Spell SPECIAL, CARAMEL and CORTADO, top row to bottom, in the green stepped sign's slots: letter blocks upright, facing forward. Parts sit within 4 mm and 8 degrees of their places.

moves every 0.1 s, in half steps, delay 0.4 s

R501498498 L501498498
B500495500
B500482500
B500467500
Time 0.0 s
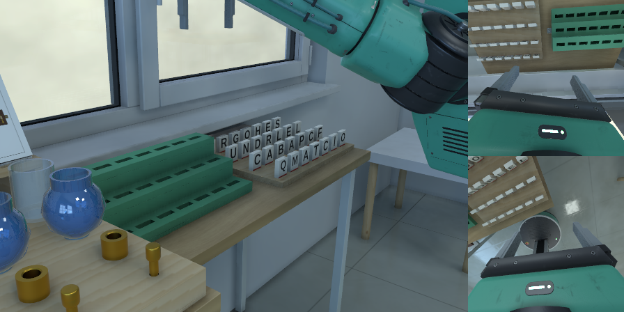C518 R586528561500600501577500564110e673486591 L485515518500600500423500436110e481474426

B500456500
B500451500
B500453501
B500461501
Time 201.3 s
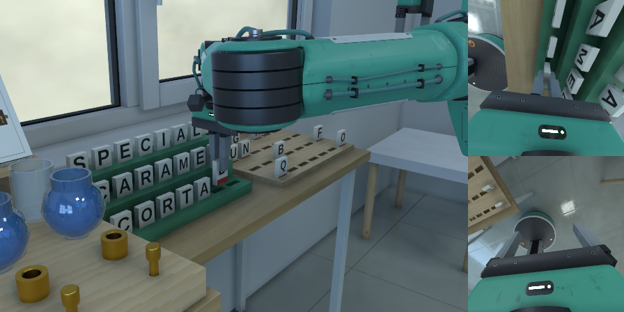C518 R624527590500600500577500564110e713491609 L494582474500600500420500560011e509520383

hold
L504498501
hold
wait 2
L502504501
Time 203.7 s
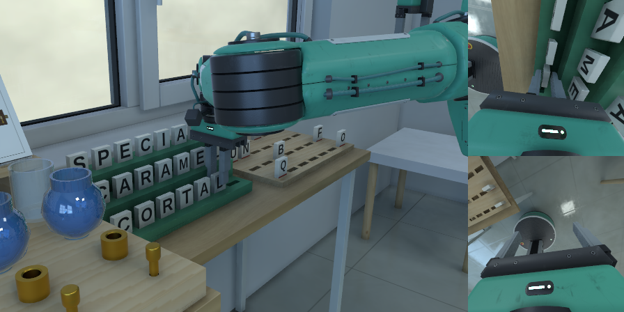C518 R624527590500600500577499564110e713491609 L494586474500600500421500561021e508521383

L559462564500500500507e463500563
L569488577e458498579
L573502582
L575506582
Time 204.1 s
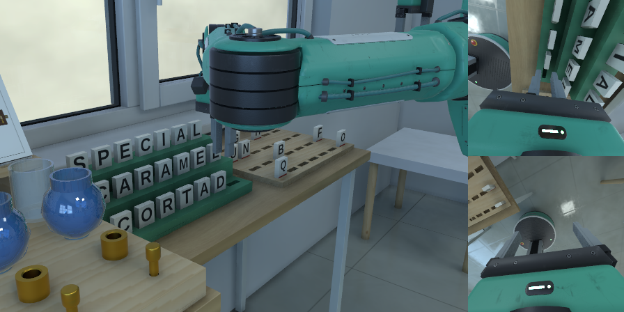C518 R624527590500600501577499564110e713491609 L499571480500600500421500561021e506520388

L575506582
L575508582
L575508582
L575506582
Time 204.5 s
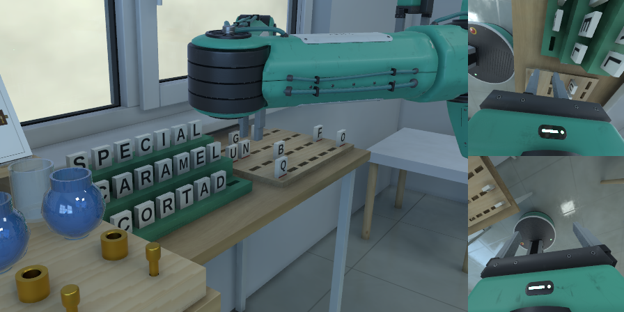C518 R624527590500600501577499564110e713492609 L515570497500600500421500561028e498521406

L575506582e493504616
L573508582
L573506582
L574508581
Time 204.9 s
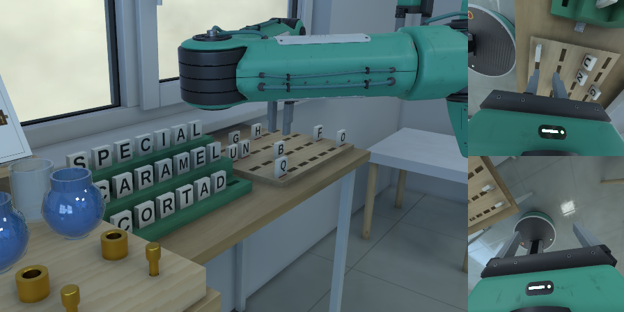C518 R624527590500600501577499564110e713491609 L531572515500600500421500561028e493524432

L574506581
L575506582e532502614
L574506581
L574506581
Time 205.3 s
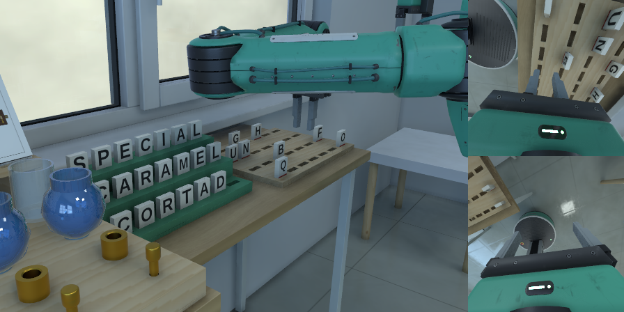C518 R624528590500600500577499564110e713491609 L548574534500600500421500561028e496525458

L569510577
L561514568
L546516551
L528518529
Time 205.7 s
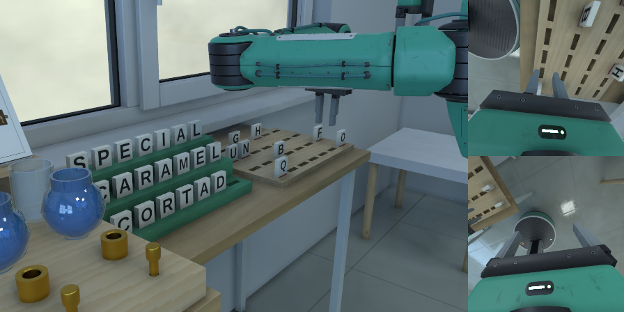C518 R624528590500600500577500564110e713492609 L565576552500600500421500561028e505526482

L511514511
hold
L501500498
hold
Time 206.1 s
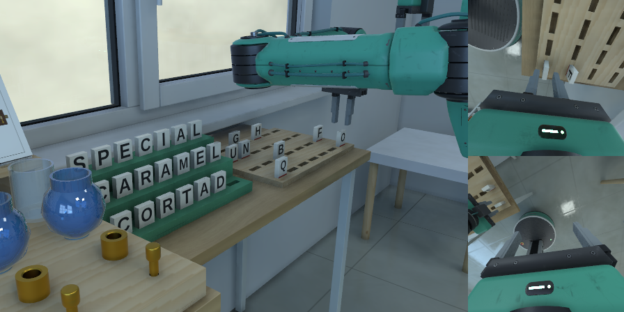C518 R624528591500600500577500564110e713492609 L575580564500600500421500561028e513529495

hold
hold
L498498496
L497498495
hold
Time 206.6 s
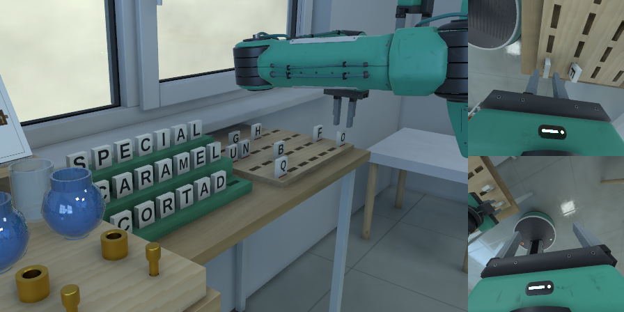C518 R624528591500600500577500564110e713492609 L576581564500600500421500561028e514529496

hold
hold
L498524499
L497546500500498500493
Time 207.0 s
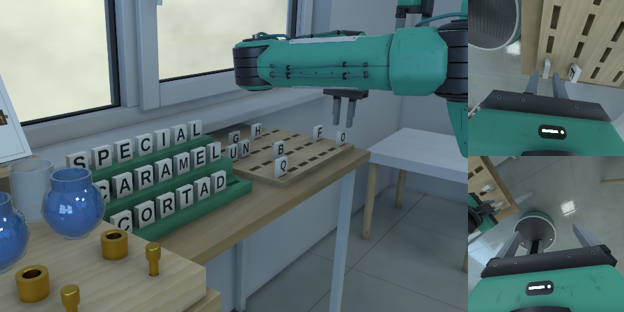C518 R624528590500600500577500564110e713492609 L575581564500600500421500561028e513529495

L498540499e503516500
L500522497
L500510497
hold
hold
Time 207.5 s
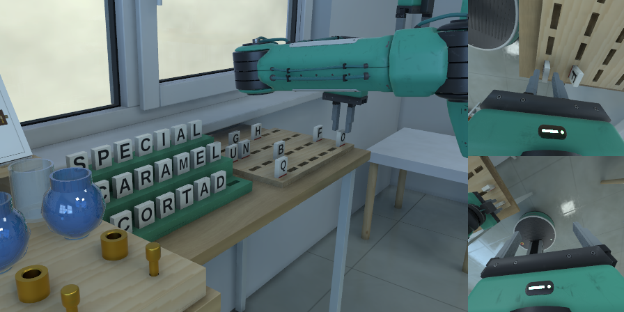C518 R624528591500600500577500564110e713491609 L575587564500600500420500560021e514533495

L501498498500502500479
hold
hold
L500498497
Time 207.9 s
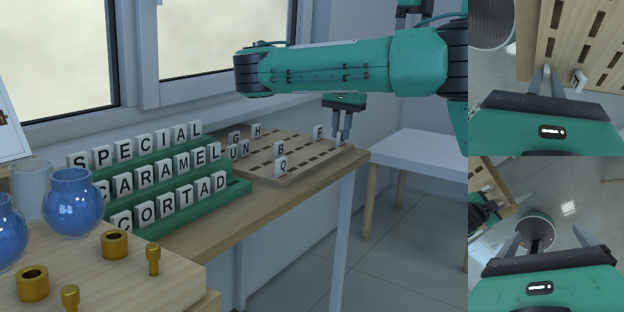C518 R624528591500600500577500564110e713491609 L575589564500600500420500560021e514533495

L500496497
L500482497
L498466496
L495446491
L486434482
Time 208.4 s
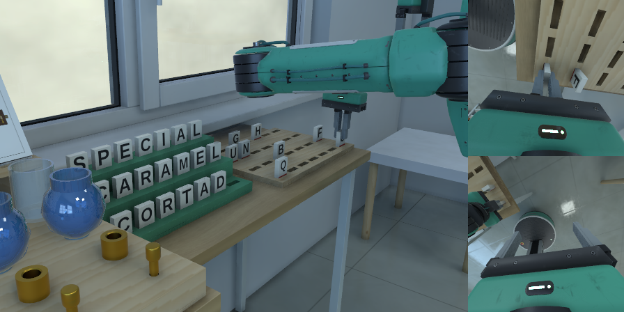C518 R624528591500600500577500564110e713491609 L575589564500600500421500561011e514533495

L464444459
L444466435
L432486421e451492410
L430500417e454496403
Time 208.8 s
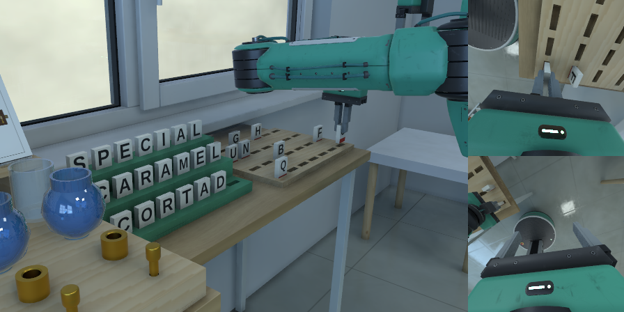C518 R624528591500600500577500564110e713491609 L574580563500600500421500561011e512528494

L429506416e459502397
L429508416e466500394
L427506418e473502392
L429504419e480502390
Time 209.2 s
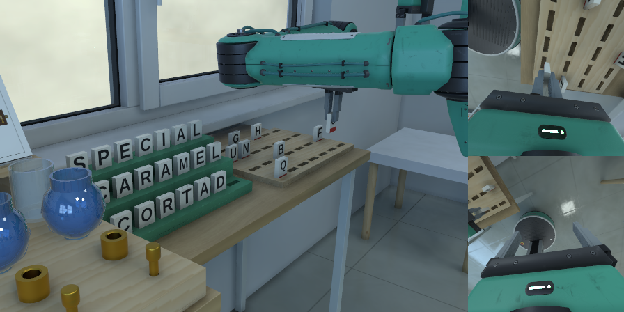C518 R624528590500600500577500564110e713491609 L561574549500600501421500561011e502526475

L429506416e486500385
L427506418e493498385
L427506418e501496389
L430506417e508494392
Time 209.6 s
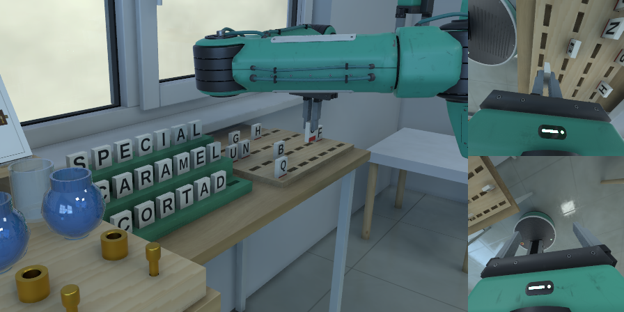C518 R624527590500600500577500564110e713491609 L545576532500600500421500561011e495526451

L430506417
L429506419
L427506418
L431506420
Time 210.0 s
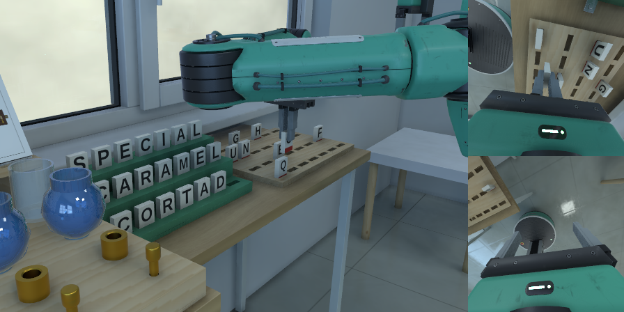C518 R624528590500600500577500564110e713491609 L528578514500600500421500561011e494525425

L437506425
L445506437
L462508455
L479508476
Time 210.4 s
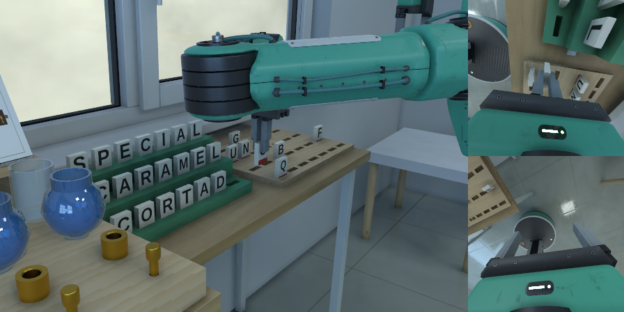C518 R624528590500600500577500564110e713491609 L512580496500600500421500561011e499523402

L493504489
hold
hold
hold
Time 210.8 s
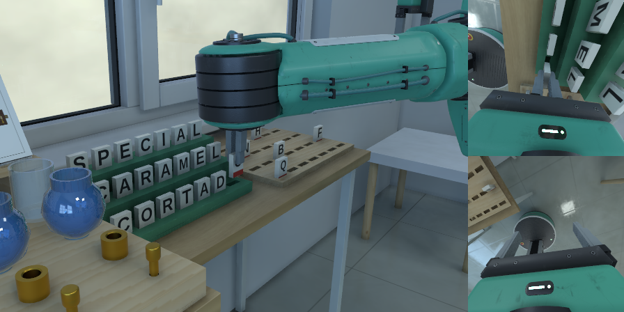C518 R624527590500600500577500564110e713491609 L501582484500600500421500561011e504522391

hold
hold
L503498502
hold
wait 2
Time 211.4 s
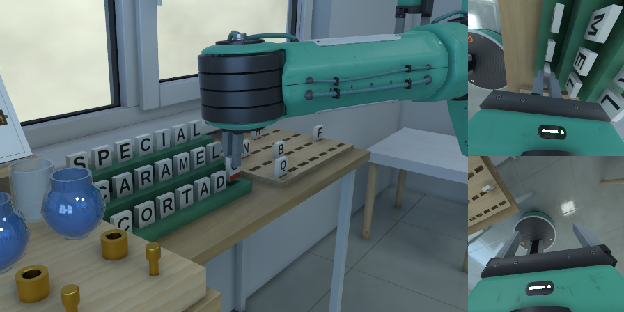C518 R624527590500600500577499564110e713491609 L501582483500600500421500561011e504522391

L503504500
L503512500500498500500
L503520500
L501524498
L501520498
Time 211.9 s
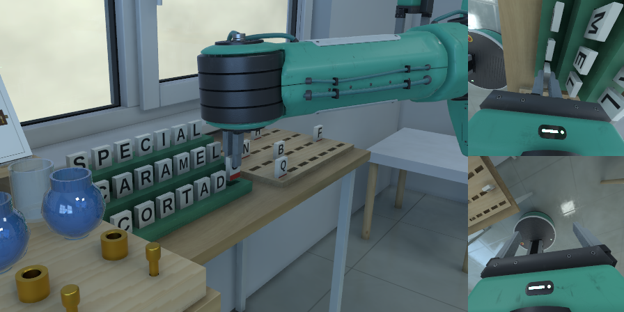C518 R624527590500600500577499564110e713491609 L501583484500600500421500561011e504522391

L503514500
hold
hold
L501498498500500500510
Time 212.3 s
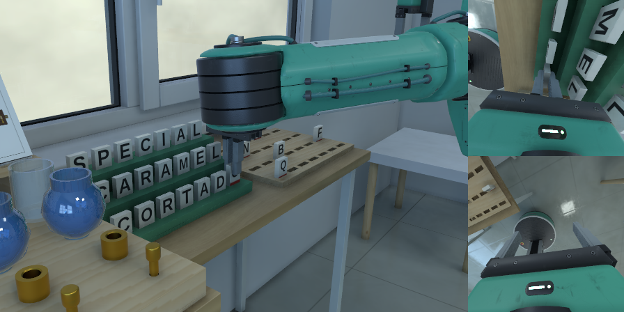C518 R624527590500600500577499564110e713491609 L501587484500600500420500560011e504523392

hold
hold
hold
hold
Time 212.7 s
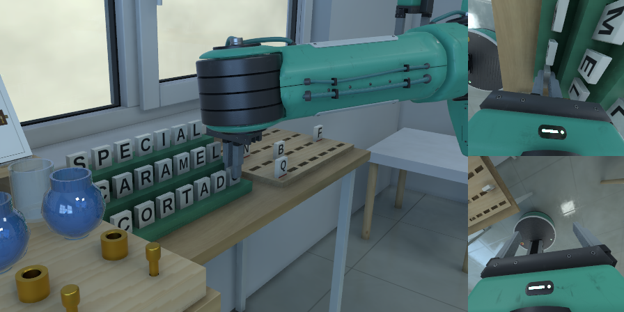C518 R624527590500600500577500564110e713491609 L501588484500600500420500560012e504523392

L503486500
L503470500
L503448500
L506426499
L517414498
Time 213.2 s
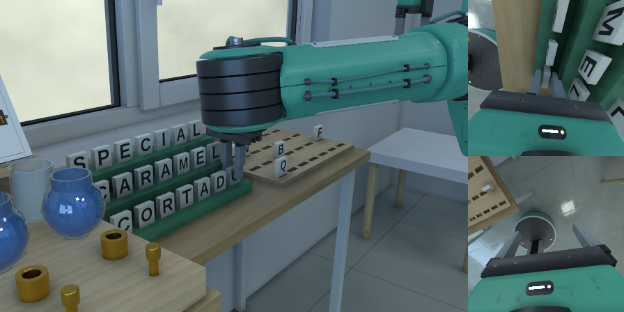C518 R624527590500600500577499564110e713491609 L501587484500600500420500560021e504523392

L532412495500500500539
L551420494
L566434494
L569450493
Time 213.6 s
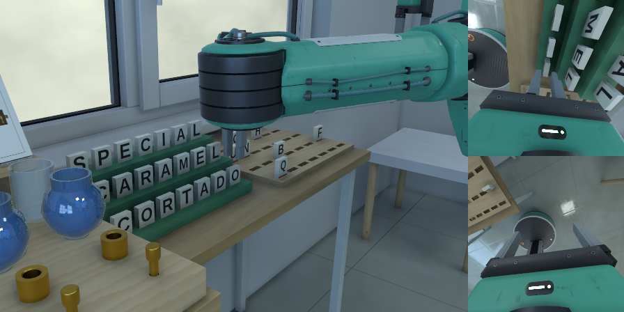C518 R624527590500600500577499564110e713491609 L503573484500600500420500560021e504521391

Re498500499 L562464493e495486509
L544476496
L527484498
L514494498
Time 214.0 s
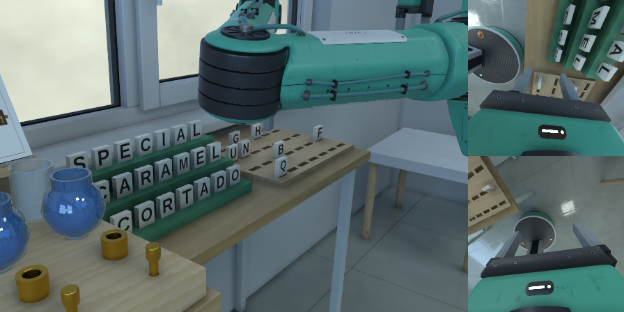C518 R624527590500600500577499564110e713491609 L515558482499600500420499560060e504519392

L506498499
hold
hold
hold
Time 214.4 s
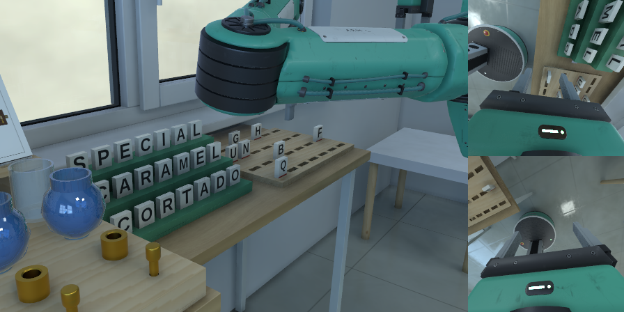C518 R624527590500600500577500564110e713491609 L522555481500600500420500560060e503517393

hold
hold
hold
hold
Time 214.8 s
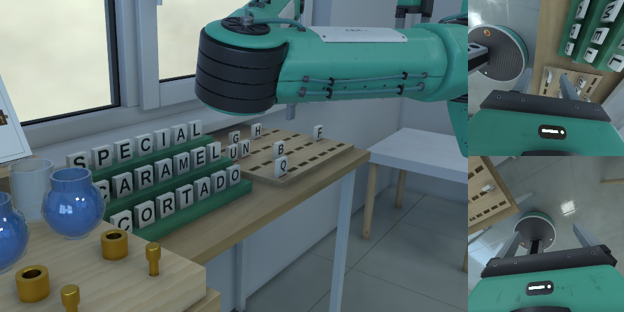C518 R624527590500600500577500564110e713491609 L522555481500600500420500560060e503517393

hold
hold
hold
hold
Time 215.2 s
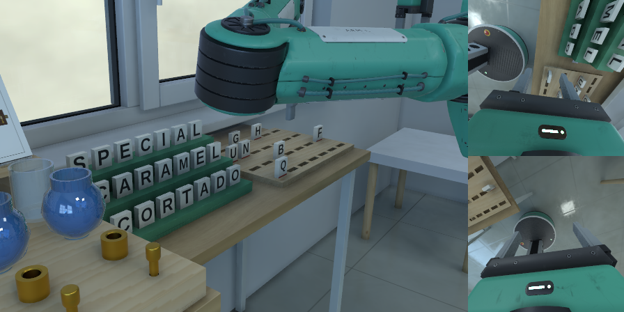C518 R624527590500600500577500564110e713491609 L522555481500600500420500560060e503517393

done
